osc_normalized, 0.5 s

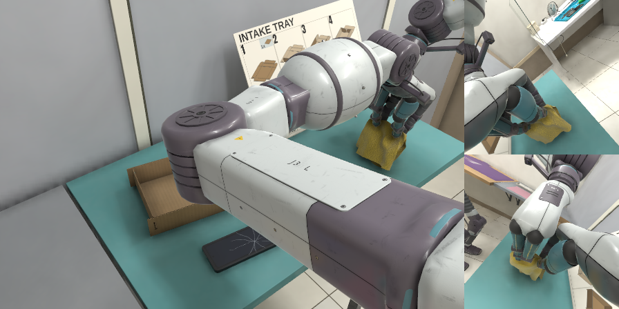R 566 -377 102, -7 15 -99, 16 98 14, 0, tips 22 57 152, 24 77 154, 9 56 78. L 509 -369 103, 9 -1 -100, 14 99 0, 0, tips 22 -48 153, 25 -67 156, 9 -56 79. Base. Camera 164 459 710, 58 -50 -65, -66 -75 -1

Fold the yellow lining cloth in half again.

[-0.044, -0.271, -0.190, 0.155, -0.015, -0.021, 1.00, 0.000, 0.000, 0.000, 0.000, 0.000, 0.000, 0.000, 0.000, 0.000, -0.044, -0.271, -0.196, 0.000, 0.000, 0.000, 1.00, 0.000, 0.000, 0.000, 0.000, 0.000, 0.000, 0.000, 0.000, 0.000, 0.000, 0.000, 0.000]
